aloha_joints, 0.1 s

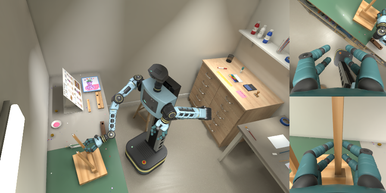R joints 83 -8 -125 48 19 -61 -153, 727 -11 179, 95 -18 -25, -19 -98 -1, 19, tips 19 -17 129, 19 18 131, -19 18 131, -19 -17 130. L joints 32 131 4 119 -45 87 -50, 340 337 475, 31 0 -95, 26 -96 9, 36, tips 19 26 131, 19 -26 131, -19 -26 131, -19 26 131. Torso joints 716. Base. Camera 974 801 1589, -50 -51 -70, -78 61 12
[0.559, 2.291, 0.072, 2.074, -0.789, 1.518, -0.881, 0.32, 0.019, 0.026, 0.131, 0.019, -0.026, 0.131, -0.019, -0.026, 0.131, -0.019, 0.026, 0.131, 1.455, -0.144, -2.183, 0.846, 0.339, -1.062, -2.672, 0.17, 0.019, -0.017, 0.129, 0.019, 0.018, 0.131, -0.019, 0.018, 0.131, -0.019, -0.017, 0.130, 0.716, 0.000, 0.000, 0.000]

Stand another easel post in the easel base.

[0.559, 2.291, 0.072, 2.074, -0.789, 1.517, -0.881, 0.32, 0.019, 0.026, 0.131, 0.019, -0.027, 0.131, -0.019, -0.026, 0.132, -0.019, 0.026, 0.131, 1.454, -0.144, -2.184, 0.846, 0.338, -1.062, -2.670, 0.32, 0.019, -0.027, 0.130, 0.019, 0.027, 0.131, -0.019, 0.027, 0.131, -0.019, -0.027, 0.131, 0.716, 0.000, 0.000, 0.000]
